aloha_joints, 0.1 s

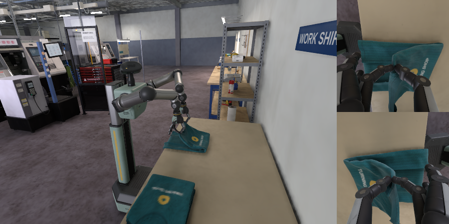R joints 117 28 -113 113 -71 12 -5, 498 -120 145, 10 0 -100, -99 3 -10, 0, tips 0 -12 143, 23 78 145, 0 4 142, -23 78 145. L joints 116 23 -113 110 -70 13 -6, 499 90 143, 9 0 -100, 100 -3 9, 0, tips 0 13 143, 23 -78 145, 0 -5 142, -23 -78 145. Torso joints 680. Base. Camera 800 -1365 822, -28 89 -36, 96 28 -3
[2.025, 0.408, -1.971, 1.921, -1.223, 0.233, -0.110, 0.00, 0.000, 0.013, 0.143, 0.023, -0.078, 0.145, 0.000, -0.005, 0.142, -0.023, -0.078, 0.145, 2.037, 0.491, -1.979, 1.973, -1.237, 0.209, -0.093, 0.00, 0.000, -0.012, 0.143, 0.023, 0.078, 0.145, 0.000, 0.004, 0.142, -0.023, 0.078, 0.145, 0.680, 0.000, 0.000, 0.000]

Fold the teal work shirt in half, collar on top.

[2.024, 0.407, -1.972, 1.916, -1.223, 0.235, -0.114, 0.00, 0.000, -0.014, 0.128, 0.023, -0.078, 0.145, 0.000, 0.027, 0.119, -0.023, -0.078, 0.145, 2.035, 0.490, -1.981, 1.966, -1.237, 0.211, -0.097, 0.00, 0.000, 0.014, 0.128, 0.023, 0.078, 0.145, 0.000, -0.027, 0.120, -0.023, 0.078, 0.145, 0.680, -0.015, 0.000, 0.000]
